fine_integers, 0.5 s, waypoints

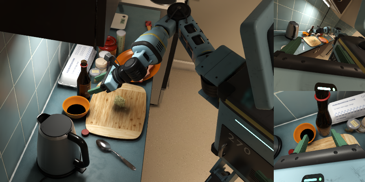R 308 -611 120, 43 -62 -66, -79 -61 6, 72. L 382 86 377, -15 -99 -7, -95 13 27, 110. Camera 848 180 992, -52 -52 -68, -78 62 12
30771,-61110,11971,22922,-10945,9984,7236,38190,8619,37676,12852,-11337,8645,11000

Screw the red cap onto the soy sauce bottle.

38326,-52710,9758,28862,-6034,3049,4955,38271,8587,37639,12863,-11334,8636,11000
